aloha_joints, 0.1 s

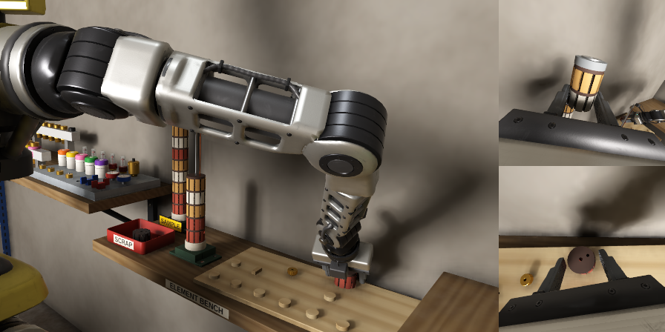R joints 65 68 -107 85 -147 13 -120, 511 -416 35, 66 7 -75, 11 -99 0, 62. L joints 19 25 5 123 68 -55 -20, 508 172 401, 75 -66 0, -66 -75 0, 44. Torso joints 407. Base. Camera -305 -626 442, 85 48 -21, 50 -87 3
[0.332, 0.434, 0.081, 2.140, 1.185, -0.953, -0.356, 0.40, 1.133, 1.191, -1.867, 1.485, -2.570, 0.226, -2.090, 0.56, 0.407, 0.000, 0.000, 0.000]

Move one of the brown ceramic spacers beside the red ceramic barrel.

[0.332, 0.433, 0.082, 2.141, 1.185, -0.952, -0.355, 0.31, 1.126, 1.190, -1.859, 1.484, -2.581, 0.226, -2.088, 0.56, 0.407, 0.000, 0.000, 0.000]
